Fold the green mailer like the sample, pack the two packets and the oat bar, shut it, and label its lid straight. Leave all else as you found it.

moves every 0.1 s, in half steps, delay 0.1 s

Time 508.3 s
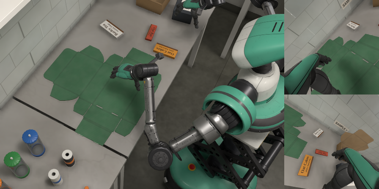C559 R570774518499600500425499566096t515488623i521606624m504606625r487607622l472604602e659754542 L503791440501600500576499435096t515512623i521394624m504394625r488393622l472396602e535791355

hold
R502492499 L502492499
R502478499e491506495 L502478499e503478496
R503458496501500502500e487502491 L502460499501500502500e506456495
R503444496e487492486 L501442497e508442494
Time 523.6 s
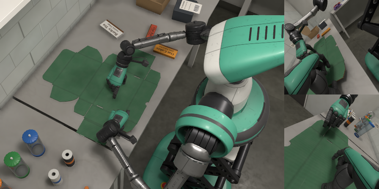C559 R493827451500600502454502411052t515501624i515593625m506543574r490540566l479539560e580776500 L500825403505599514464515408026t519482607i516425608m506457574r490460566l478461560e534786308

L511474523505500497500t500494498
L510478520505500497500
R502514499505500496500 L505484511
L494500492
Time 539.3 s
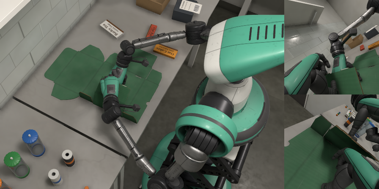C559 R493827451501600502455502411052t515501624i515593625m506543574r490540566l479539560e580777500 L488802444494577564506564423024t516481606i516425608m506457574r490460566l478461560e538802331

hold
hold
L496504500
hold
hold
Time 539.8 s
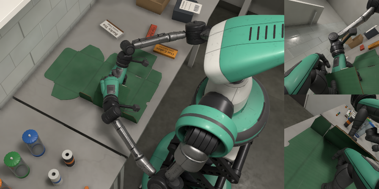C559 R493827451500600502455502411052t515501624i515592625m506543574r490540566l479539560e580776500 L487803444495577564506564423024t516481606i516425608m506457574r490460566l478461560e538802331

L496500500502500499500
hold
hold
L482486473490500498500
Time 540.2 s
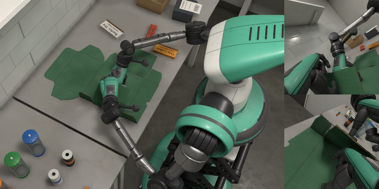C559 R493827451501600502455502411052t515501624i515592625m506543574r490540566l479539560e580776500 L487802444495576564506564424024t516481606i516425608m506457574r490460566l478461560e538802331

L469472444479500499500t501500500
L456468423475500499500
L457476421477500498500
L457482421479500497500t501500500
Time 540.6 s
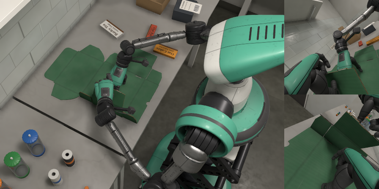C559 R493827451501600502455502411052t515501624i515592626m506543574r490540566l479539560e580776500 L480798430496585553507553415024t517481606i516425608m506457574r490460566l478461560e532796323

R501508502t500503500i500499500 L457482425477500498500t499500500
R504478513502500499500t500506495i500493491 L466470443474500497500
R509448529498500501500t500512488i500488486 L479458466472500498500
R512438557494504505500t500511484i501488484 L491466486481500498500
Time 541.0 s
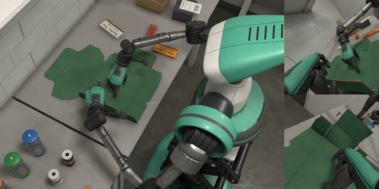C559 R493825453501600501455502411043t515506622i515586621m506543574r490540566l479539560e580776500 L474793418497592540508540409024t516481606i516425608m506457574r490460566l478461560e526790318

R518458578491508504500t501509487i502491490 L502484499489502501500t500503501i500497500
R520482597491512504500t501504493i501497495 L512498516490514503500t499509507i499492507
R519494604491514504500t500503498i500498499 L520500532484526503500t499512513i499487515
R519502608493516503500t500502499e551486528 L525502543479532503500t499513515i499486515
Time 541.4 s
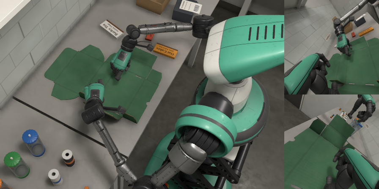C559 R497817468497600496450495414027t516517607i516576607m506543574r490540566l479539560e588773507 L475790419498595531502531405033t516486611i515419613m506457574r490460566l478461560e520786319

R515502610493514503500t500504499i500496499m500500498r500501498l500500499 L526502545478534504500t500510511i500492509
R504502605493510503500t500501500i500499500m500501500r500501500l500499500 L528500544478534504500t502505505i500497503
R487506597495506503500m500500501l500499500 L528500544478534504500t501502501
R462512587496498502500m500500501r500500501l500500501 L528500544478534504500t499500500
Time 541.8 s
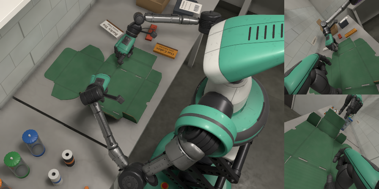C559 R499818489494599491443489419024t516520606i516574607m506544574r490541565l479539559e596771511 L480791427501599516479516404051t516498624i515408625m506457574r490460566l478461560e511782330

R445520575499492503500 L528504544479534503500t499501500
R448542554501492502500 L526518545484528503500t499501500
R466558534502494499500 L527538547486522502500
R484546517 L529564550
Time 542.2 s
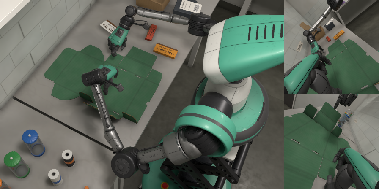C559 R490824503493599489446487417025t516519607i516574608m506544574r490540566l478539560e583770506 L486793436501600502458502409051t515499624i515408625m506457574r490460566l478461560e504779344

R494518505 L529584555
R500502500 L528600553
L523602547
L516608532497500504500
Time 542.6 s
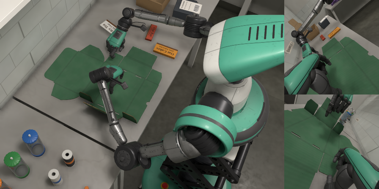C559 R488828504494599489447488416025t516519607i516574608m506544574r490540566l478539560e578770503 L491810446500600499455500411052t515499624i515408625m506457574r490460566l478461560e507783351

L506608517494500505500
L503582505
L501548502
L500528500
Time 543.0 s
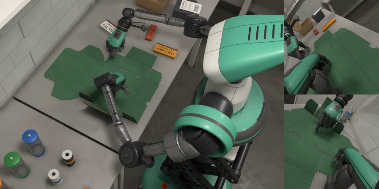C559 R488828504494599489446488416025t516519607i516574608m506544574r490540566l478539560e578770503 L493828449498600496455496411051t515499624i515408625m506457574r490460566l478461560e511787355

R500502500 L501530497
R498510501 L498530496
R496520502500500500500 L498530496
R497524504 Li501498501
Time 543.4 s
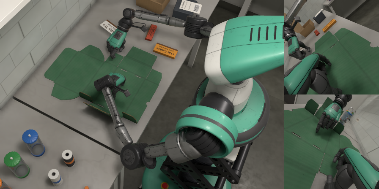C559 R489828504493599490447488416025t516519607i516574608m506544574r490540566l478539560e578770503 L493829450499600500455500411051t515499624i515409625m506457574r490460566l478461560e512788354

R497522504 Li501497501
R497514504 Lt499499500
Li500496500
hold
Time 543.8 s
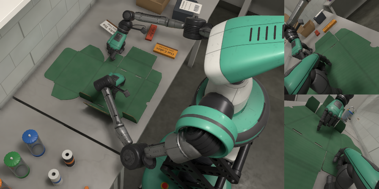C559 R489832504493599490447488416025t516519607i516574608m506544574r490540566l478539560e577771502 L493829450499600501455500411050t515499624i515409626m506457574r490460566l478461560e512788354

Li500495500
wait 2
Li500495499
R495504504 Li500494499
R494506505
Lt498500500
R497504504 Li500494499
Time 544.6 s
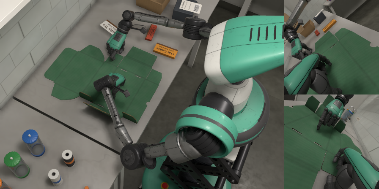C559 R488832504493599490446488416024t517520606i516574608m506544574r490540566l478539560e576771501 L493829450499600501455500411050t515498624i515409626m506457574r490460566l478461560e512788354

hold
Li501493499
R497506504
R497508504t500499500
hold
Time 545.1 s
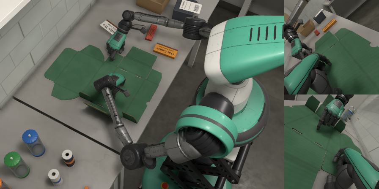C559 R488832504493599490446488416024t516520606i516574608m506544574r490540566l478539560e576771501 L493829449499600500455500411050t515498624i515408625m506457574r490460566l478461560e512788354

R497508504
Lt498501500
hold
Rt500498501 Li500493500
hold
R494508496
R492510488 Li501492499
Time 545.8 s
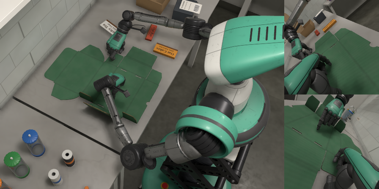C559 R488832504493599490446488416024t517519606i516574608m506544574r490540566l478539560e576771501 L493829449499600501455500411051t514499624i515408626m506457574r490460566l478461560e512788354

R489510483 Lt500499500i500496499
R489510481 Lt501494500i500503500m500500499r500500498l501500499
R490510485 Lt501488501i500509501m500500497r500500497l501500497
Rt500501500 Lt501489501r500500497
